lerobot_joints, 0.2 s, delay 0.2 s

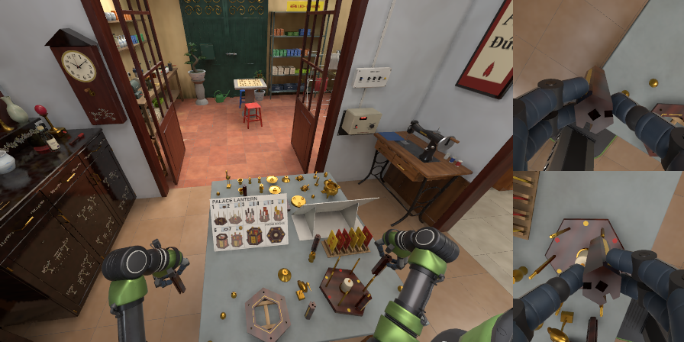R joints 47 11 108 35 -94 118, 453 -541 1121, 7 -15 -99, -92 -38 -1, 17, tips 0 -17 145, 12 15 146, -12 19 146. L joints 9 -2 131 35 -102 123, 461 228 1157, 15 9 -98, 50 -87 0, 17, tips 0 16 146, 12 -16 146, -12 -20 146. Torso joints 822. Base. Head -6 38. Camera 119 -11 1841, 78 -9 -61, -11 -99 0
{"right_j1.pos": 47.2, "right_j2.pos": 11.5, "right_j3.pos": 108.5, "right_j4.pos": 34.5, "right_j5.pos": -94.5, "right_j6.pos": 117.6, "right_grip.pos": 13, "right_thumb_x.pos": 0.0, "right_thumb_y.pos": -17.0, "right_thumb_z.pos": 145.0, "right_index_x.pos": 11.5, "right_index_y.pos": 14.5, "right_index_z.pos": 145.9, "right_middle_x.pos": -11.5, "right_middle_y.pos": 19.2, "right_middle_z.pos": 146.5, "left_j1.pos": 9.3, "left_j2.pos": -2.0, "left_j3.pos": 131.5, "left_j4.pos": 34.5, "left_j5.pos": -101.8, "left_j6.pos": 122.7, "left_grip.pos": 14, "left_thumb_x.pos": 0.0, "left_thumb_y.pos": 16.3, "left_thumb_z.pos": 145.6, "left_index_x.pos": 11.5, "left_index_y.pos": -16.1, "left_index_z.pos": 146.1, "left_middle_x.pos": -11.5, "left_middle_y.pos": -20.3, "left_middle_z.pos": 146.4, "t1.pos": 822.3, "forward.pos": 0.0, "left.pos": 0.0, "turn_left.pos": 0.0, "pan.pos": -6.3, "tilt.pos": 37.8}

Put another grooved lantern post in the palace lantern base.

{"right_j1.pos": 47.9, "right_j2.pos": 10.9, "right_j3.pos": 105.9, "right_j4.pos": 33.8, "right_j5.pos": -90.9, "right_j6.pos": 116.0, "right_grip.pos": 2, "right_thumb_x.pos": 0.0, "right_thumb_y.pos": -5.3, "right_thumb_z.pos": 140.9, "right_index_x.pos": 11.5, "right_index_y.pos": 8.2, "right_index_z.pos": 143.9, "right_middle_x.pos": -11.5, "right_middle_y.pos": 6.4, "right_middle_z.pos": 141.9, "left_j1.pos": 9.2, "left_j2.pos": -1.9, "left_j3.pos": 131.5, "left_j4.pos": 34.5, "left_j5.pos": -101.8, "left_j6.pos": 122.7, "left_grip.pos": 2, "left_thumb_x.pos": 0.0, "left_thumb_y.pos": 8.8, "left_thumb_z.pos": 143.4, "left_index_x.pos": 11.5, "left_index_y.pos": -13.7, "left_index_z.pos": 145.5, "left_middle_x.pos": -11.5, "left_middle_y.pos": -9.6, "left_middle_z.pos": 143.0, "t1.pos": 822.4, "forward.pos": 0.0, "left.pos": 0.0, "turn_left.pos": 0.0, "pan.pos": -6.3, "tilt.pos": 37.8}
